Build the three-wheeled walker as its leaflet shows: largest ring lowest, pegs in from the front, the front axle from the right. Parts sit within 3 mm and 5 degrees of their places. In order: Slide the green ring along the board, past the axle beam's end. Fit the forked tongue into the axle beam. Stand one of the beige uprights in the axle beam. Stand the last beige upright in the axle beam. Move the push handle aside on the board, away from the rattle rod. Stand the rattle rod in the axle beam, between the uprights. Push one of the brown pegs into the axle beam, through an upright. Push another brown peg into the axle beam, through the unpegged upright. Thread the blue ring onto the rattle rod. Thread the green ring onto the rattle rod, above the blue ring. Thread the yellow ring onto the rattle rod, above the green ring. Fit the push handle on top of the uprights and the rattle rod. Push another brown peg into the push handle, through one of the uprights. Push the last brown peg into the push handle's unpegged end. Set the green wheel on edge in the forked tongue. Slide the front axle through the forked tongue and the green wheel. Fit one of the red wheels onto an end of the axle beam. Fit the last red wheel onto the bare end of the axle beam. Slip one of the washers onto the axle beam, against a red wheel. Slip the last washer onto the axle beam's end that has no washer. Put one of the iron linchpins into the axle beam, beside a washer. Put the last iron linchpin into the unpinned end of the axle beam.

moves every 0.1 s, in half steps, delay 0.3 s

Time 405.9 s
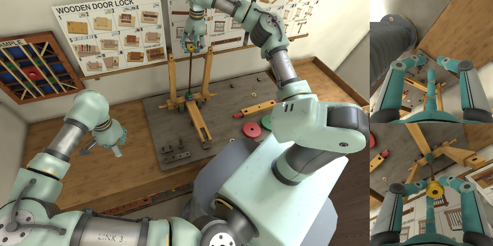C556 R513634442495600504426494567032t500482644i525511646m475511646e577592407 L442657325500600500400500502027t500522646i519489646m481489646e431603255

R503496496
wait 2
R503500496
R501504497499500498500
R501508497
R501510497
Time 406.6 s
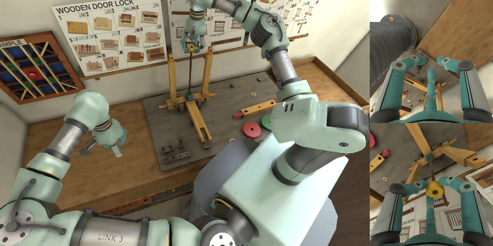C556 R514634442495600504426494567032t500482644i525511646m475511646e578592407 L442657325500600500400500502027t500522646i519489646m481489646e431603255

R503512496
R504512498
R504512498
R503512496
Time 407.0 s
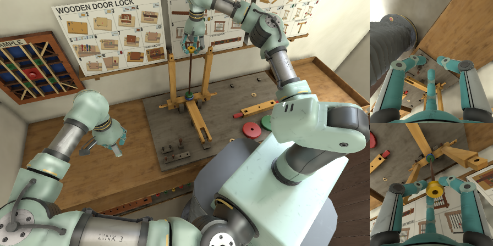C556 R513636442496600504426495567032t500482644i525511646m475511646e577593407 L442657325500600500400500502027t500522646i519489646m481489646e431603255

R503512496
R503512496
R504512498
R504512498
